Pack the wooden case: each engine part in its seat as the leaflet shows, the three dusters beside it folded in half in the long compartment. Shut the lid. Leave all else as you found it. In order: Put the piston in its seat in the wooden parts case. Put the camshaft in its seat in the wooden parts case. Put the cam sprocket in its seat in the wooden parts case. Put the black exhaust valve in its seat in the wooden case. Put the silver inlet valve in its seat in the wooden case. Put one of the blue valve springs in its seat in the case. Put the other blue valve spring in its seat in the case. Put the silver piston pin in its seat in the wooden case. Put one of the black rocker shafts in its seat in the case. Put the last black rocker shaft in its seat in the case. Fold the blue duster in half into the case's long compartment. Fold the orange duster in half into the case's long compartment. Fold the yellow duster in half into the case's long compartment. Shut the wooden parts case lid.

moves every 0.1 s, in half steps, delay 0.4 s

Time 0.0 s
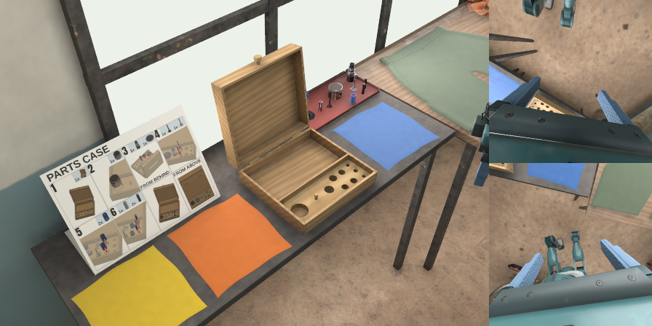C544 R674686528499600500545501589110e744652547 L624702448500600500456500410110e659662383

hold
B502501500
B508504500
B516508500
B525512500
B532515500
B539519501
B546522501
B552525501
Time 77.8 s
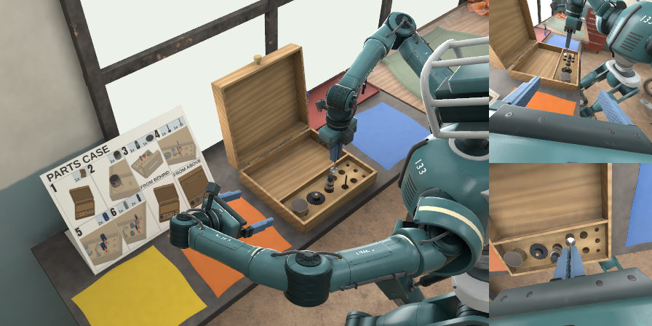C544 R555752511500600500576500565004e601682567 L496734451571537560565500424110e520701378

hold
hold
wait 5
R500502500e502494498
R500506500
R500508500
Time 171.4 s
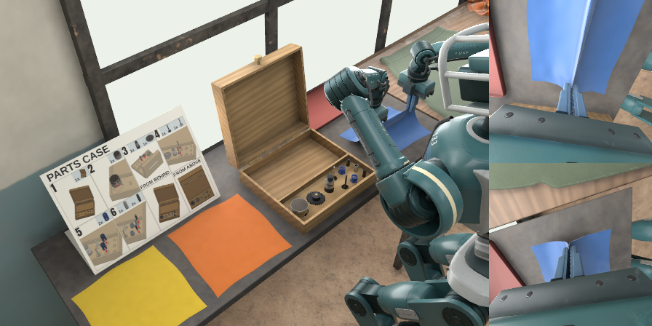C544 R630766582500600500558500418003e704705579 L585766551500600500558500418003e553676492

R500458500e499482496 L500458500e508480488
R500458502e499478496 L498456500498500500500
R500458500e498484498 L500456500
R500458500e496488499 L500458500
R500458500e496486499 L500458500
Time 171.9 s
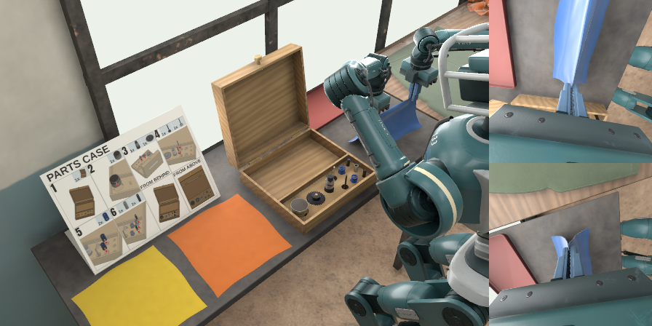C544 R630754582500600500558500418003e704702578 L585754551501600500558500418003e553672489

R500458500 L500460500
R500462502 L500462500
R500472502 L498470500
R500478500 L500478500
R500488500 L500488498
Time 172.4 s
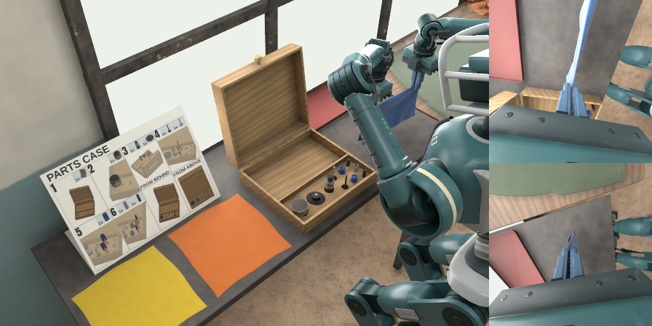C544 R630742582500600500558500418003e704698578 L585742551501600499558499418003e554668486

R500494500 L500494500
hold
hold
hold
hold
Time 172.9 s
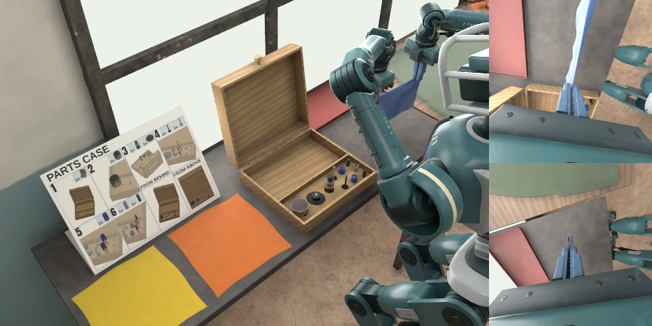C544 R630735583500600500558500418003e703696577 L585735551501600499558499418003e555666484

hold
hold
hold
hold
hold
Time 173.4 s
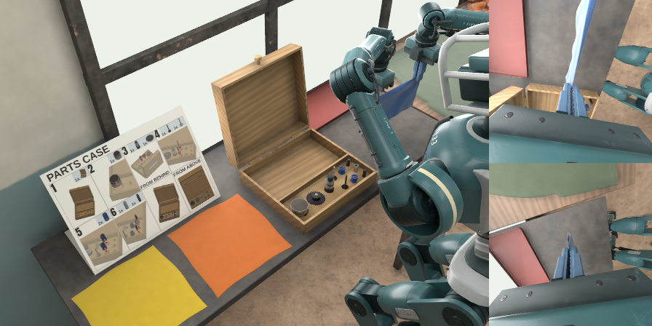C544 R630734583500600500558500418003e703696577 L585734551501600499558499418003e555666484

hold
hold
hold
hold
hold
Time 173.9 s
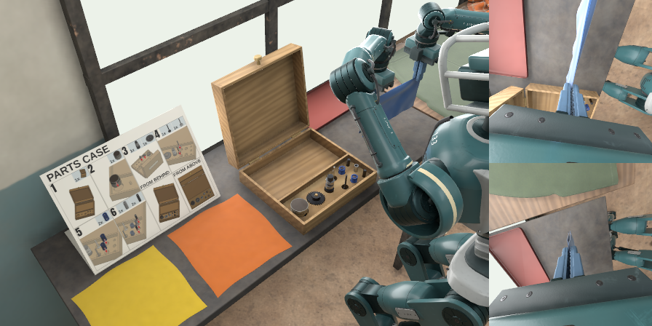C544 R630735582500600500558500418003e703696577 L585734551501600499558499418003e555666484

hold
hold
hold
hold
hold
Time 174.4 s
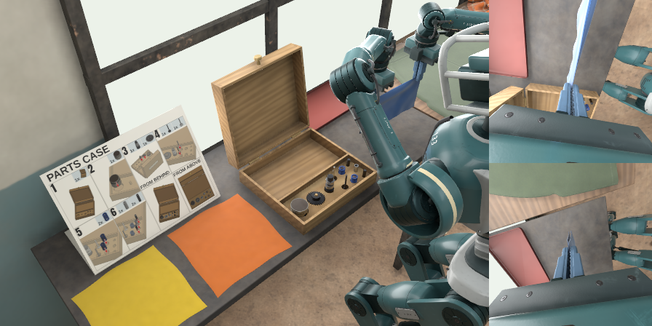C544 R630735582500600500558500418003e703696577 L585734551501600499558499418003e555666484

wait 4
R494500499 L493500497
R485500495 L484500493
R472498489 L469498487
R458498483 L458498481
R447498479 L447498477500498500500
R439498477500498500500 L440496474
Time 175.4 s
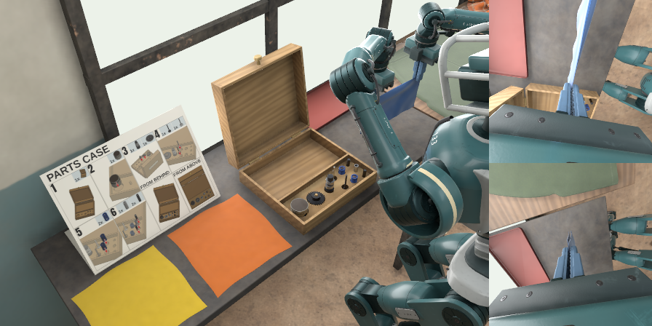C544 R629735582500600500558500418003e702696578 L585734551500600499558499418003e555666484

R436498475e440474505 L438496473
R436498475 L438498473500498502500e468496461
R438496475502498502500 L438496473e473496462
R439496477 L438496473e471498463
R436498475500498500500 L438496473500498500500e469502463
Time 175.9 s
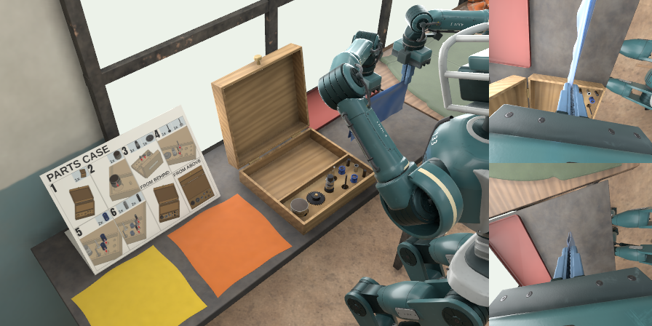C544 R618734578500600500558500419003e691692580 L573734546501600500558499419003e547665477

R436498475 L438498473e471504463
R436498475500498500500 L438498473
R436498475 L438496473
R436498475500498502500 L438496473500498502500
R438498475503498504500 L438500471503498504500
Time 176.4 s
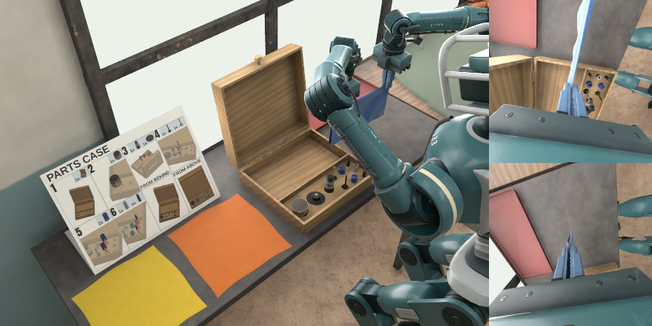C544 R601733572500600500559500420003e675686580 L557733539500600500559500420003e538665467

R438500473505498505500 L440500470505498505500
R438500473507498505500 L440498470505498505500e482502455
R438500473507498505500 L438500471505498505500e480508455
R438500473507498507500 L440500470507498507500e471522452
R438502471507500507500 L440502470507498507500
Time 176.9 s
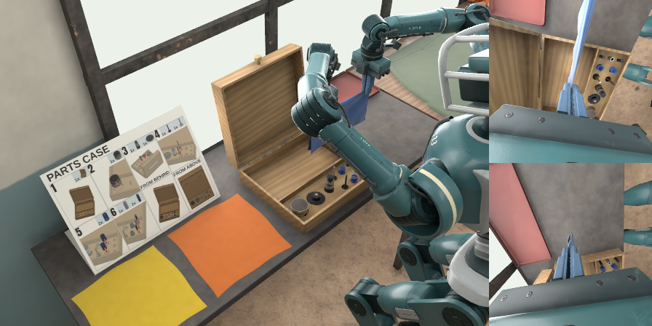C544 R584733565499600501561501421003e658684577 L540733531499600501560501420003e531667457

R438502471507500507500 L440500470507498507500
R438500473509498506500 L438500471507498507500
R438500473509498506500 L440500470507498507500e475532454
R438502471507498507500 L439500468507498505500
R438504473507498507500 L440502470507498505500
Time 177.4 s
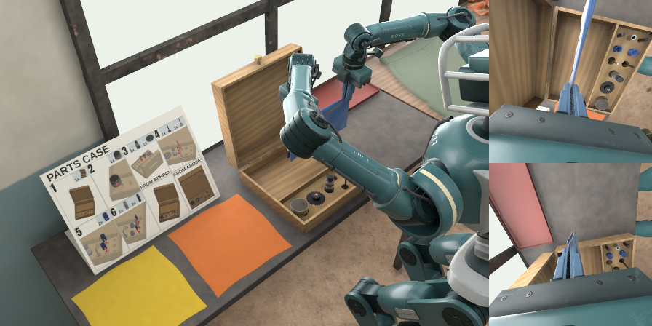C544 R568733558495600507561509422003e643683571 L524733523494600507562509422003e524671445

R443510480507498507500 L445508479507500507500
R452520491510498508500 L453520488508500509500
R462532503510500510500 L464532503510500508500
R474540513510500510500e491508496 L474540513512500508500e482534491
R482538515510500508500 L481538516510500508500
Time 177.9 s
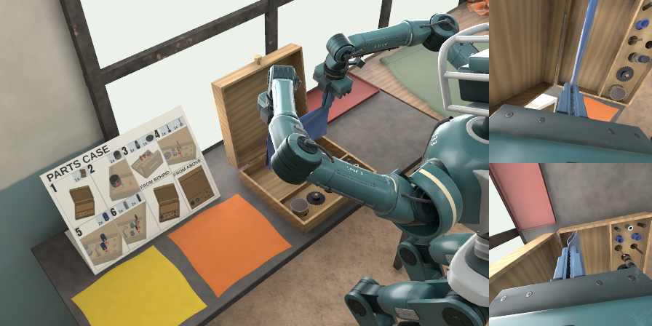C544 R551733550489598514562517423003e629683562 L508733515489598514562518424003e519678433

R488530512507500505500 L486530515507498507500
R493518507505500503500 L494516509
R497508505 L499508504502500502500
hold
L500500500
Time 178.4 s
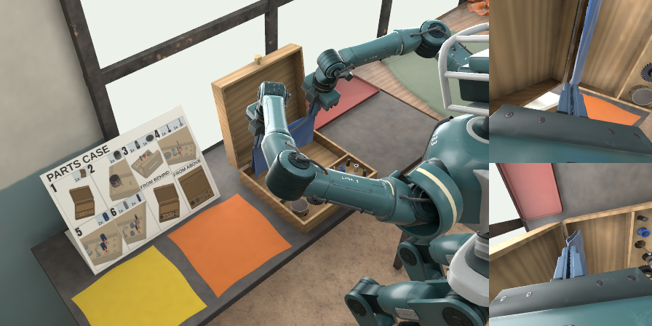C544 R542741551482596522560529426003e623685559 L499741516482596522561528426003e516684429

hold
hold
hold
hold
hold
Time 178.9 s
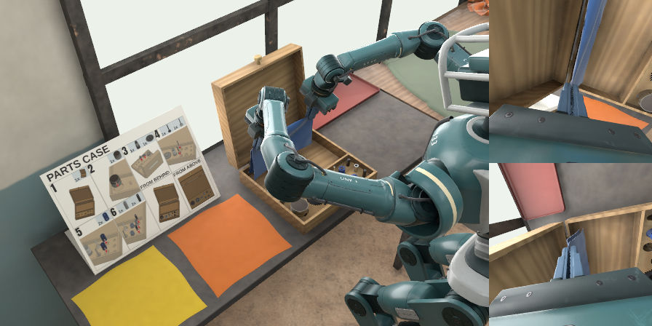C544 R541744552481595524560531426003e623687559 L498744517480595524560531426003e515685430

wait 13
R498502502 L498502500
R498504502500500502500 L498504502502500502500
R496508503503500504500 L497508505
R495510505505498505500 L495512505505500503500
R495514505505498505500 L493514505507500505500
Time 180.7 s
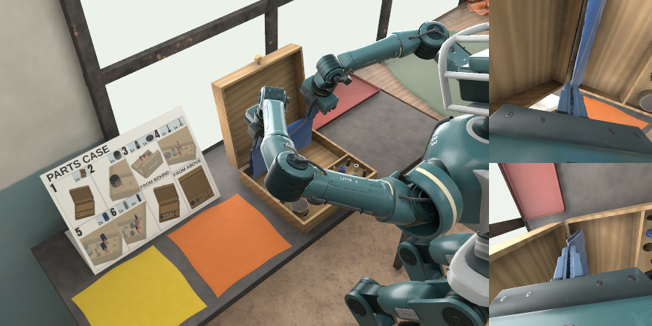C544 R541744552481595524560531426003e623686559 L498743517480595524560531426003e515685430

R497516505505500505500 L497516505507500505500
R500516500 L502516500
R505514493 L505516493
R510514488500500498500 L508516488498500498500
R514516485498500498500 L512516486
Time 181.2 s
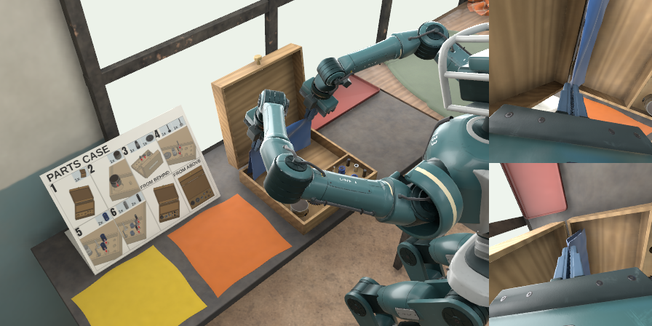C544 R540746553478594527560535428003e623687560 L497746518478594527560535428003e515687429

R514518485497500496500 L514516485498500498500
R514516485497500496500 L514516485498500498500
R513516483497500496500 L513516483495500497500e494518491
R514516485496500499500 L513516483495500497500e494522489
R514516485495500497500 L511516484497500496500
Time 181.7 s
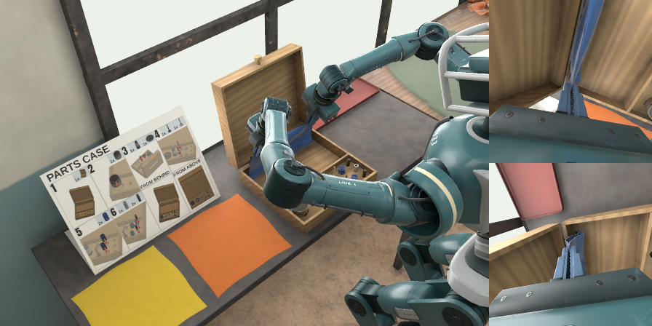C544 R541750551477593527559536428003e624688561 L499750516478593528559536428003e514688427

R514516485 L514516485497500496500
R513516483497500496500 L514516485495500497500
R514516485 L513516483
R514516485495500497500 L513516483498500498500
R514516485 L511516484497500496500
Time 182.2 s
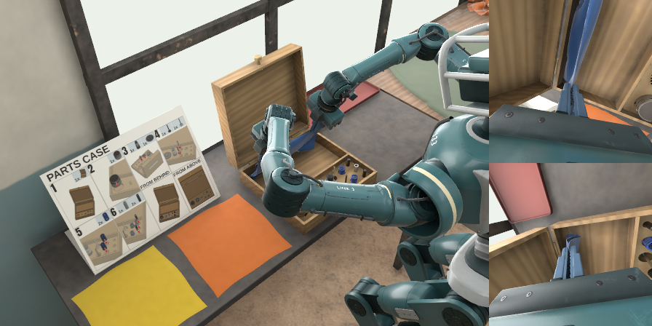C544 R545754547479595524560532427003e624689562 L502754512480595525560532427003e513692424

R512516486497500496500 L512516486495500497500
R512516486497500496500 L512516486495500497500
R514518485495500497500 L512518486495500497500
R514518485495500497500 L514520485495500497500
R512518486495500497500 L512518486495500497500
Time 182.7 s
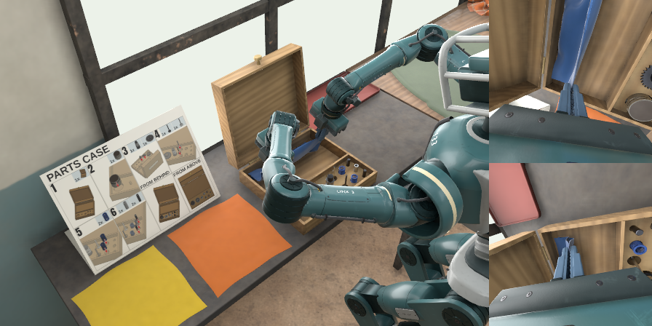C544 R548758543482596522561529426003e624690562 L506759508482596522561529426003e513694422

R512518486495500497500 L512518486497500496500
R512518488495500497500 L512518486497500496500
R514518487497500496500 L512518488495500497500
R514518485497500496500 L512518488495500497500e497512494
R512518486495500497500 L512520486495500497500e497516492
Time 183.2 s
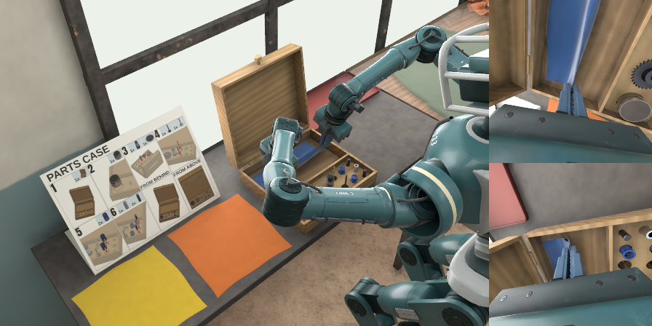C544 R551763539484597518562524425003e624692563 L509763504485597518562524425003e513695421

R510518486495500497500 L512520486495500497500e497514494
R512518488495500497500 L512518486495500497500
R512518488495500495500 L510516488495500497500
R510518488 L508518488495500497500
R507514493497500496500 L506516491
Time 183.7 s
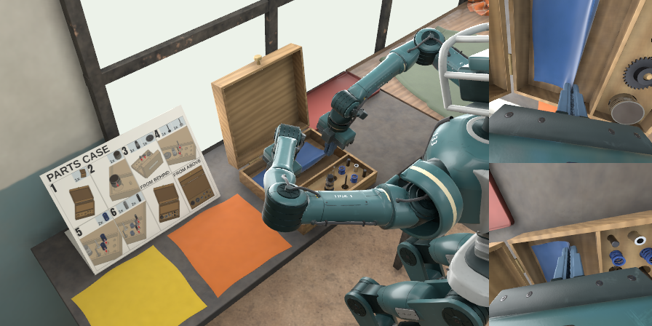C544 R555768536487598515562520424003e624695564 L512768501488598515562519424003e512698420

R505510495 L505510493498500498500
R504506497498500498500 L504504497
L502502500
hold
R500500500
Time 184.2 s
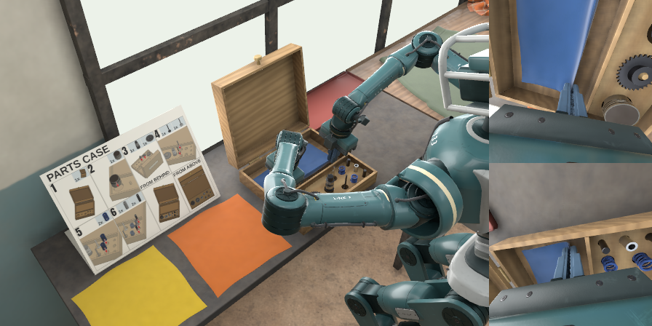C544 R557773533490599511563515424003e623697564 L515773498490599512563515423003e512700419

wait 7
R500500500500500500514 L500500500500500498514
hold
L500500500500500500500
hold
hold
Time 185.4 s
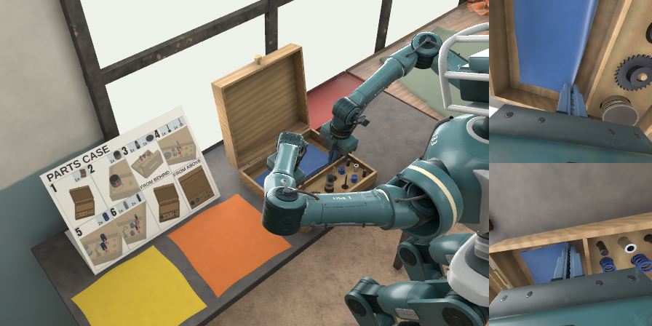C544 R558773532491599510563514424003e623698564 L515773497491599511563514423004e512700419

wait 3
R500496500 L500496500
R502490500 L500490500
R502476500500500498500 L500478500498500498500
R500466500498500498500 L500468500
R498458498498500498500 L500460500498500498500
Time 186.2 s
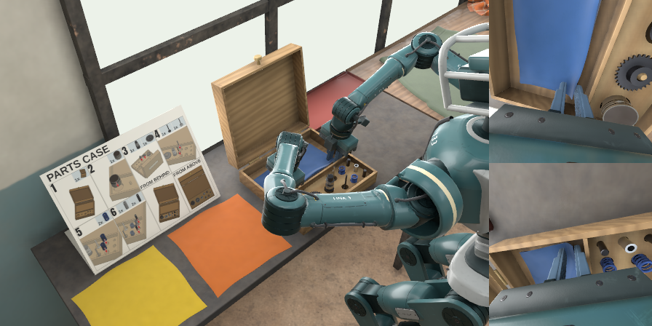C544 R557773532491599510563514423017e623698564 L515773497491599511563514423017e512700419

R500456500497500496500 L500456500495500497500
R500454500495500495500 L498452500495500495500
R498452502495500495500 L500452500493500495500
R498452502493500495500 L498452502493500495500
R498454502493500495500 L498454502493500495500e504476513
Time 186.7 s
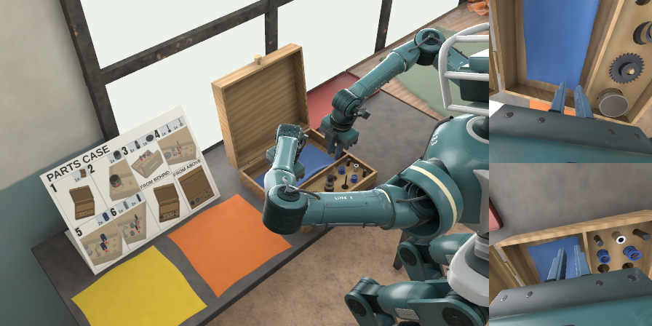C544 R558766532492599509563512423017e624695564 L515766497493599509563512423017e512699419

R498456502493500495500 L498456502493500495500e504478511
R498458500495500495500 L500458502493500495500e504480511
R498466500495500495500 L498466502495500495500e504484509
R498478502 L498476500
R498486502 L498488500498500498500
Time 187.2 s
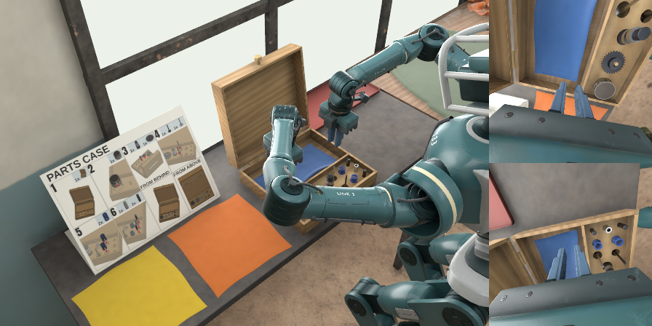C544 R557753532497600503564505423017e626691564 L515753498497600503563504423017e513694421

R500494500500500498500 L500494500
R500498500
hold
hold
hold
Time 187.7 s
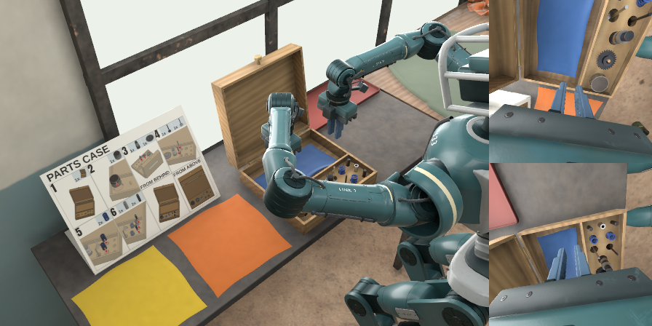C544 R557746533500600500564501423017e626689563 L515746498500600500563500423017e514690423

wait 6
B500501500
B500504500
B500508500
B500512500
B499515501
B499519501
B499522500
